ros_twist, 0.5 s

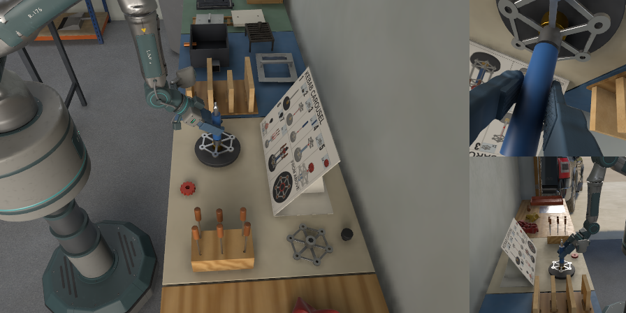R 609 -93 125, 71 -13 -69, 18 98 0, 29. Base. Camera 290 -896 944, 28 59 -75, 90 -43 1

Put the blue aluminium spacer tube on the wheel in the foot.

twist: {linear: {x: 0.002, y: 0.001, z: -0.005}, angular: {x: 0.00, y: -0.01, z: 0.01}}
gripper: {position: 0.046}
cmd_vel: {linear: {x: 0.000, y: 0.000}, angular: {z: 0.000}}
